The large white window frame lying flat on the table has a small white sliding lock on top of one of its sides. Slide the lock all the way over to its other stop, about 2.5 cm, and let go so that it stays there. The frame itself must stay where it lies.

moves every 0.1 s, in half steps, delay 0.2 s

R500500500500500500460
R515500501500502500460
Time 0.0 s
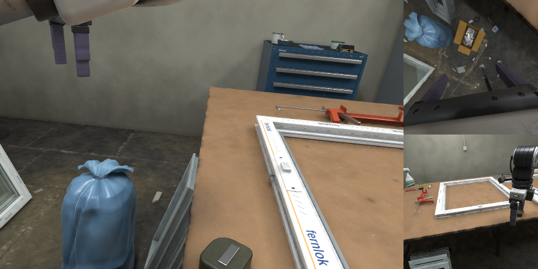C524 R443531384500600500566500425110e492488310

R540502502501508498460
R570502503501514496500
R593504503501518496460
R607504504501520496468e517504461
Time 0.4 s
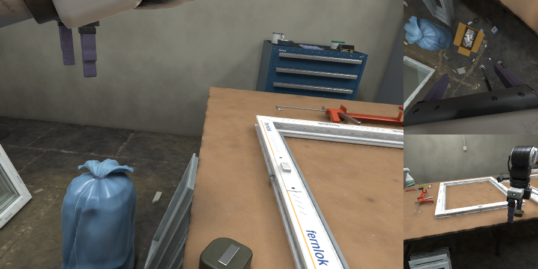C524 R448531384501600500563500422096e493488308

R612506503501520496500e513502464
R612506503502520494500e511502470
R612508503502520494500e509504476
R612510503502522494500
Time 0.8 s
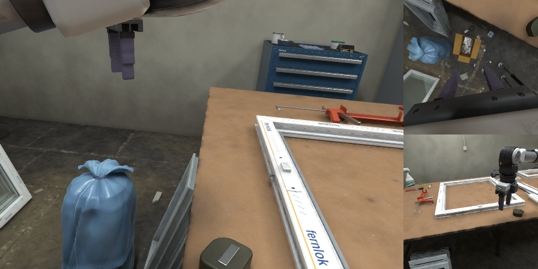C524 R469532385503600501552499415057e496489301

R609512505502522494500
R609512505502520494500
R609514505500520494500
R610516503500520494500e501506503
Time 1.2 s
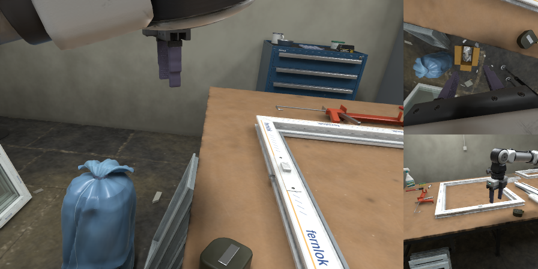C524 R495534386507600502537499407057e499492297

R609518505502520494500e500506506
R609520505502522494500
R607524504502522494500
R606528503502520494500
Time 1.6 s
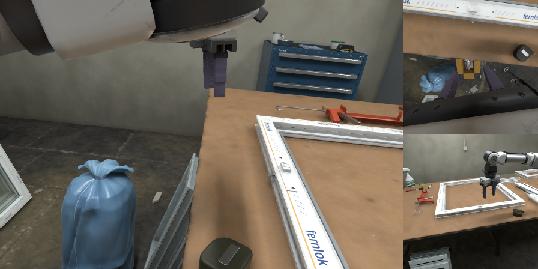C524 R515537387510599501525498403057e499493298

R606532503502520494500
R601542504502520494500e494522534
R597552504503520493500
R580556502503518493500
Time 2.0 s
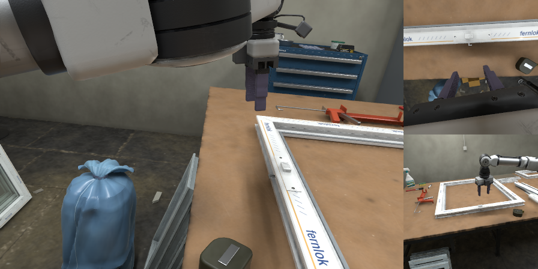C524 R536543388513599500510499400057e498498303

R557558502502516494500
R535548503501512496500
R516532502501508498500
R506516502
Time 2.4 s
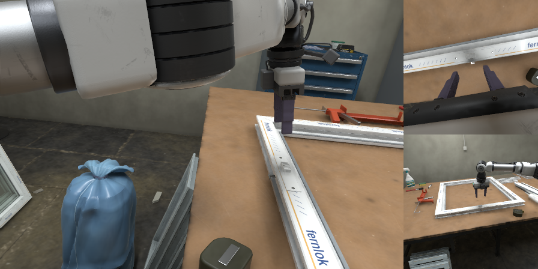C524 R552556388517599499496500400057e497506310

R501508503
hold
hold
hold
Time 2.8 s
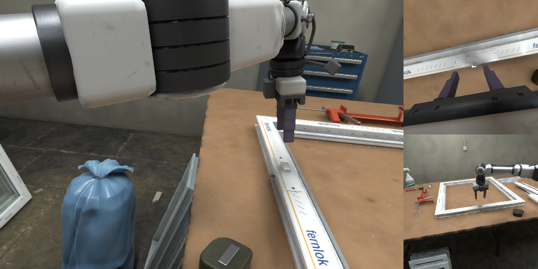C524 R553558388517599499495500400057e497507311

R507518498
R516538497500502500500
R521556495
R520562497500502500500
R518560496
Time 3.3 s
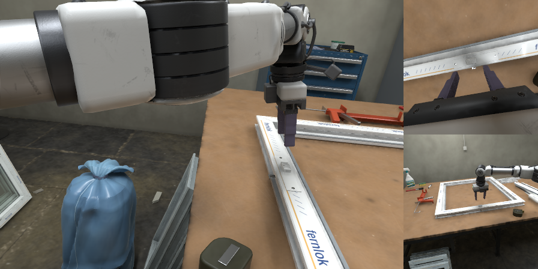C524 R554562388517599499494500400057e497509312

R513554499e496520509
R509542499e497514503
R506526500
R502514501
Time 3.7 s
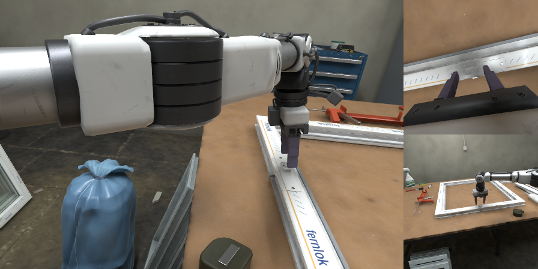C524 R558574387517599499493500400057e496515314

hold
hold
R501498498500500500460
R501500498500500500460
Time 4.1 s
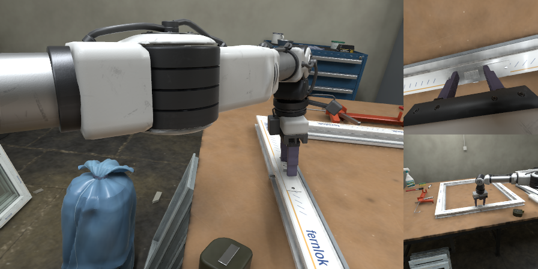C524 R558578387517599499493500400057e496517315

R500500500500500500460
R500500500500500500460
R500500500500500500462
hold
hold
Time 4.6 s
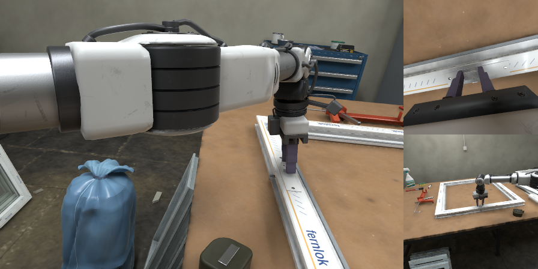C524 R559578387517599499493500400033e496517314

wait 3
R501506498
R500512496
R500514487
R500514478
R498514471
R497514473
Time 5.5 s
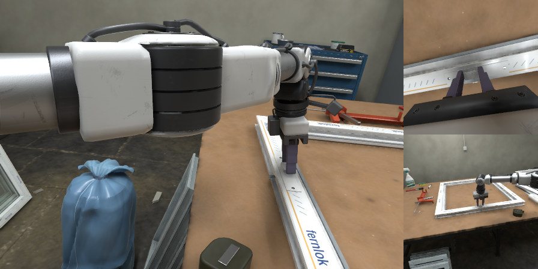C524 R558578386517598499493500400033e497517313

R498514478
R498512482
R500506489
R499502497
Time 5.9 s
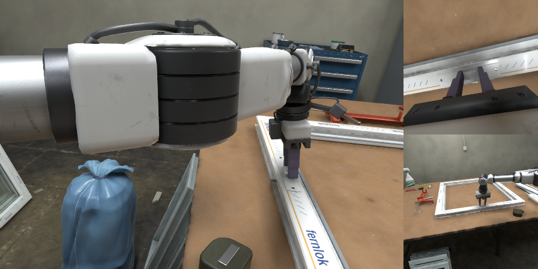C524 R558577382518598499493500400033e500516306

R499500497
hold
hold
R499500497497500501514
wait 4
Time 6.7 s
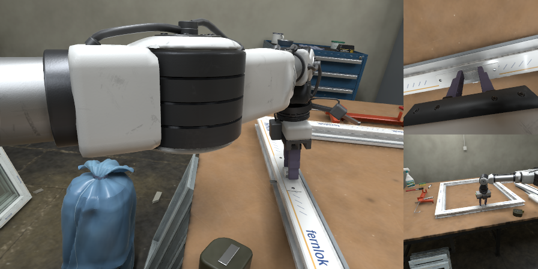C524 R558578381518598499493500400033e500516305

R500500500500500500500
R500490500500500500540
R496472500500500500540
R491446501500500500540
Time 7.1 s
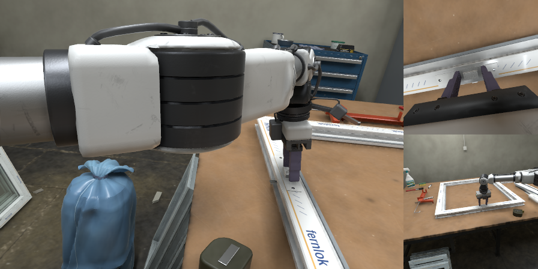C524 R558578381518598499493500400054e500516305

R487422500500500500535e500454496
R487408501
R485406501
R487420501
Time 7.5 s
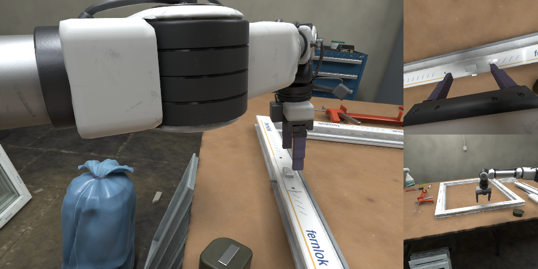C524 R556565381518598499493500400087e500511304

R491440501
R495462502
R497484501
hold
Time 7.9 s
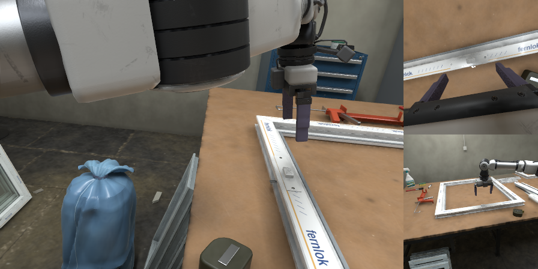C524 R554550381518598499493500400110e499503304

hold
hold
hold
hold
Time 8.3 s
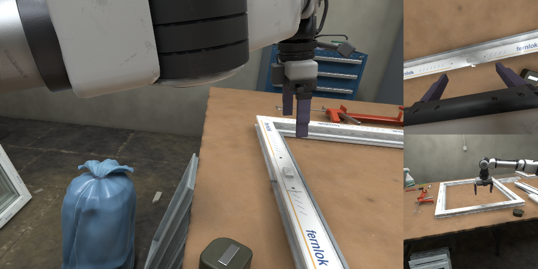C524 R554549381517598499493500400110e499502304

hold
hold
hold
hold
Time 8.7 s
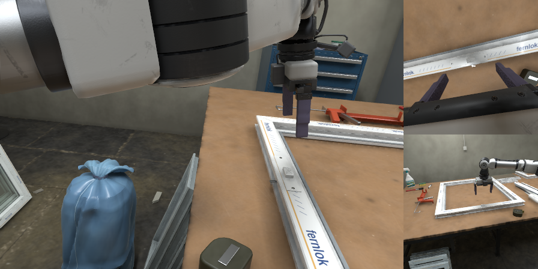C524 R554549381517598499493500400110e499502304

done
